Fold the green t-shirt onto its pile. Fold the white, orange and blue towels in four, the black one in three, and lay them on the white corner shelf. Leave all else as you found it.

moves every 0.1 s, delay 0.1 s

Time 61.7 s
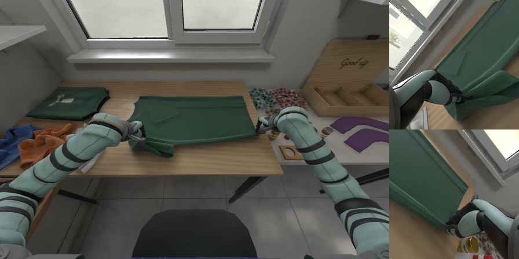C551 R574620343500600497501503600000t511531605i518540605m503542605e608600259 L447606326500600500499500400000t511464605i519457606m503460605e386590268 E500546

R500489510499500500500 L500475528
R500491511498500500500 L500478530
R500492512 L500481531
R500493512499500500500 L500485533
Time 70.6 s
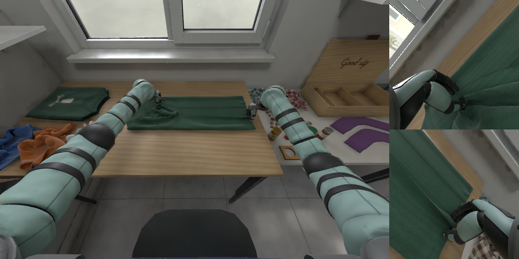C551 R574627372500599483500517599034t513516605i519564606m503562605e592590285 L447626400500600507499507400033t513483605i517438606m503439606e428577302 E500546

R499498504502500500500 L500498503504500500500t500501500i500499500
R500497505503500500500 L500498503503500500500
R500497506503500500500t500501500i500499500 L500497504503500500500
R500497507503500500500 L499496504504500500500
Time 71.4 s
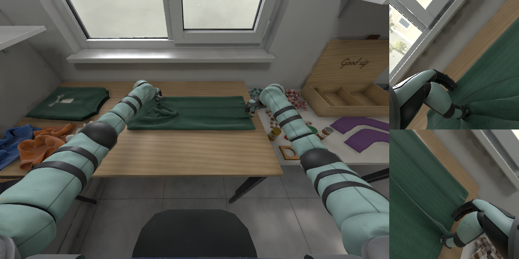C551 R574626378500600491500509600045t513510605i517568605m503568605e590589287 L447624406500598518499518402046t513490604i517432605m503432606e429576303 E500546

R500478502505500500500 L500481497
R498474500505501500500 L500478493501500500500
R495472499504501500500 L499476490
R494473497502500500500 L499476486
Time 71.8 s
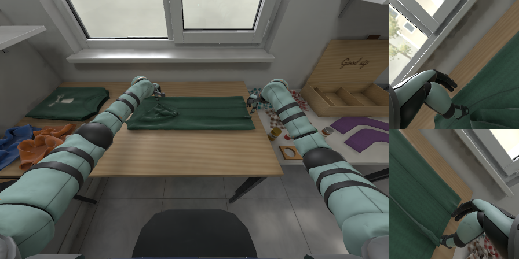C551 R574618380500600498501502600045t513510605i517568605m503568605e592587287 L447617406500598522499522402046t513490604i517432605m503432606e425576302 E500546

R494476495 L499479484498500500500
R496485496 L500486489
hold
R501499499500500500500
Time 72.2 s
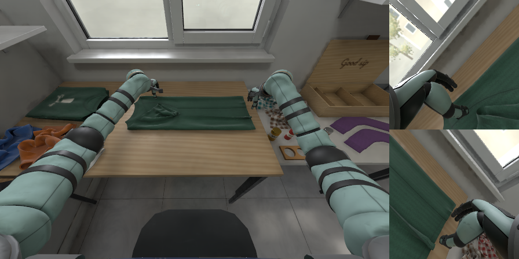C551 R572609379500600500501500600045t513510605i517568605m503568605e593585288 L447609401500598521500521402046t513490604i517432605m503432606e419578300 E500546

R500499499
hold
hold
R499498498
R499498498
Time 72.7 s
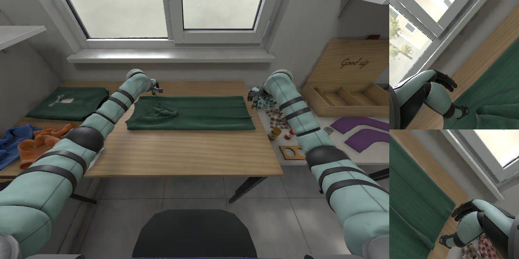C551 R572609379500600500501500600045t513510605i517568605m503568605e593585288 L447609401500598521499521402046t513490604i517432605m503432606e419578300 E500546

hold
hold
R499498499500499500500t500504500i500498500m500499500 L505497495500503500500t500496500i500502500m500502500
R499497499500497500500t501516498i500490499m500495499 L511497490500506500500t501485498i500509499m500505499
R499497499500496500500t500504500i500497500m500498500 L517497486499509501500t500495500i500503500m500502500
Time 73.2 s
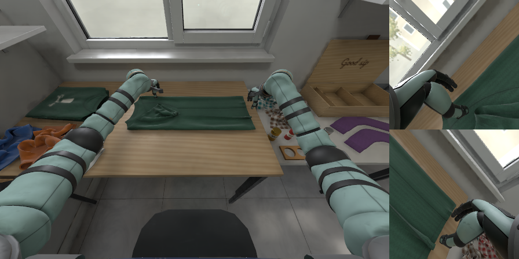C551 R572609379500600500500500600042t513512605i517567605m503568605e593585288 L449608400500598521496521402042t513488604i517433605m503433605e419578300 E500546

R499497500501496500500t500498500 L522497482499512501500t500502500i500499500e495502497
R499497501501495500500 L527497479499515501500
R499496500500494500500 L530497477498516501500
R498497500500493500500t500498500i500501500 L531497476498517501500
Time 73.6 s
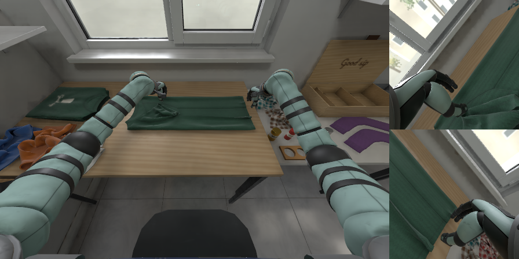C551 R571608380500600500492500600038t513514604i517565605m503566605e593585288 L459608392502598519477519405039t513486604i517435605m503434605e416580298 E500546

R498497501500493500500 L531497476498517501500
R498497501500494500500 L531497476498517502500
R499497501500494500500 L532498476498517502500
R499498501500494500500 L532498476498518501500
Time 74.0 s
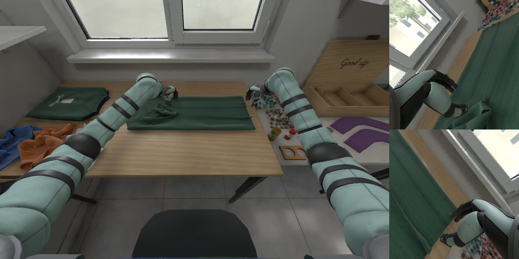C551 R571608381500600500482500598040t513513604i517565605m503566605e593584289 L473608382503599516453516413040t513487604i517434605m503434605e416582297 E500546

R498498501501493500500 L532497476498518501500
R498498500500493500500 L532498476498517501500
R498498500500494500500 L531498476498517501500
R498498501500494500500 L531498476498517501500
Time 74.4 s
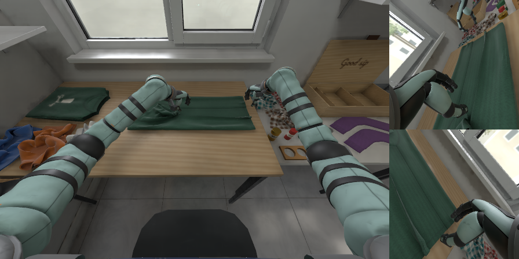C551 R570608382500600500472500596040t513513604i517565605m503566605e593582290 L487608371505599512431512428040t513487604i517434605m503434605e419582298 E500546

R498498501500494500500 L532498476499517502500
R498499500500494500500 L531499477499517502500
R499500500500493500500 L531500477498517501500
R499500501501493500500 L531500476498517501500
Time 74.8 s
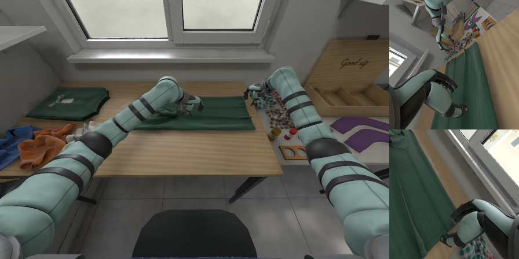C551 R570608383500600500463500593040t513513604i517565605m503566605e592581291 L502608361505599509415509449040t513487604i517434605m503434605e424582299 E500546

R498501501501494500500 L531501476498517502500
R498502501500494500500 L531502476498516501500
R498502501500494500500 L531502476498516501500
R498503500500494500500 L531502477499517502500
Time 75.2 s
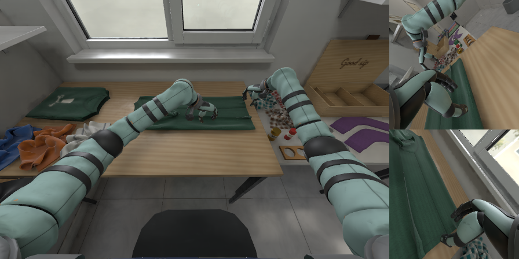C551 R569609384500600500453500589040t513513604i517565605m503566605e590580293 L516609350504600505404505472040t513487604i517434605m503434605e432582301 E500546

R498503500500493500500 L531503477499517502500
R498503500500493500500 L531504476498517501500
R498503501500494499500 L530504476498516501500
R498503500500495499500 L527503479499514501500
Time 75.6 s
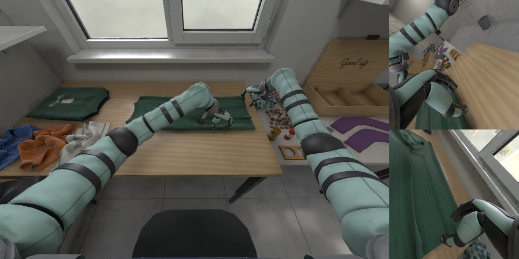C551 R569612384500600500445500583040t513513604i517565605m503566605e588579294 L530611340502600502400502498040t513487604i517434605m503434605e444580302 E500546

R498503500500495500500 L522503482499513501500
R498502500501496500500 L517502485499510501500
R498501499501497500500 L512501489500507501500
L506499494
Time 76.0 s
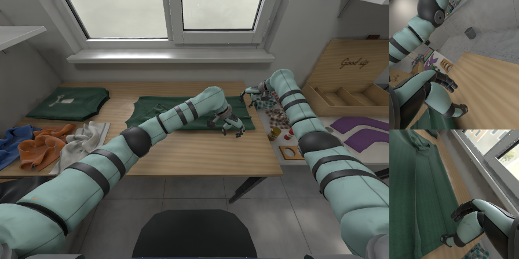C551 R568614385500600500439500579040t513513604i517565605m503566605e586578296 L540613333500600500401500516040t513487604i517434605m503434605e455579301 E500546

L501498497500501499500
hold
hold
hold
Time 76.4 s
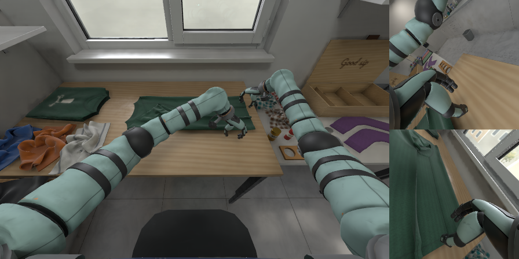C551 R568614385500600501438500579040t513513604i517565605m503566605e586578296 L541613332501600500402501518040t513487604i517434605m503434605e457578300 E500546

hold
hold
L498498500
hold
L499498499
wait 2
B501502503
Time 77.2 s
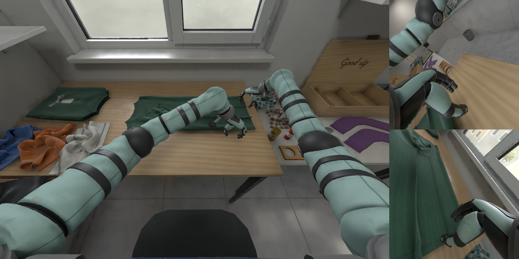C551 R568614385500600501438500579040t513513604i517565605m503566605e586578296 L541613332501600500402501518040t513487604i517434605m503434605e457578300 E500546

B505510511
R497498499 L497498499500500500500 B512520523
B517529534
B522538544
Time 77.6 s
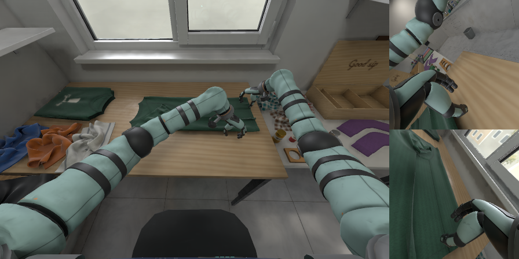C551 R567614386499600501438499579040t513513604i517565605m503566605e583578298 L539613333500600501402500518040t513487604i517434605m503434605e454579302 E500546

B526546553
B528552559
B529554562
B529555563
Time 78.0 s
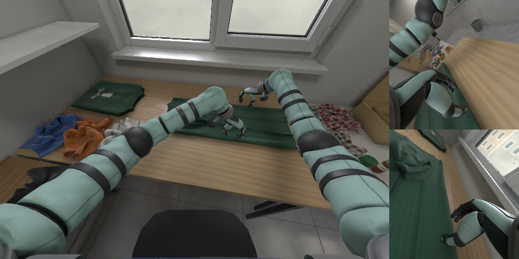C551 R567614385500600500438500579040t513513604i517565605m503566605e585578295 L540614332500600500402500518040t513487604i517434605m503434605e455578300 E500546

L500498497 B529554562
B528551558
B525545551
B521538543
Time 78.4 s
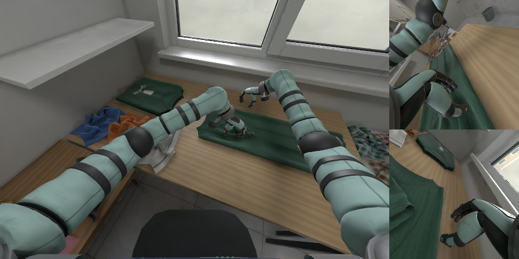C551 R568614385500600500438500579040t513513604i517565605m503566605e587578295 L541613332501600500402501518040t513487604i517434605m503434605e457578300 E500546

B516529534
B511519522
B505509510
hold
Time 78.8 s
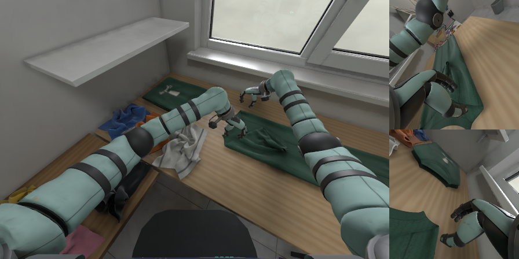C552 R569614384501600500438500579040t513513604i517565605m503566605e589579294 L541613332501600500402501518040t513487604i517434605m503434605e459578299 E500546

hold
hold
hold
hold
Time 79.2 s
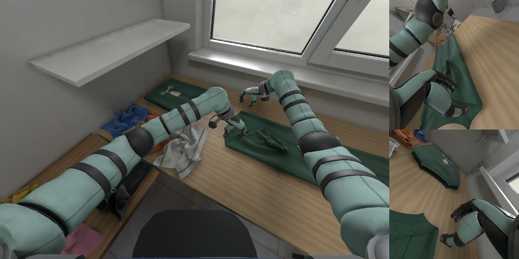C551 R568614385500600501438499579040t513513604i517565605m503566605e585579296 L540613332500600500402500518040t513487604i517434605m503434605e456578301 E500546

hold
hold
hold
R499507498 L499508498
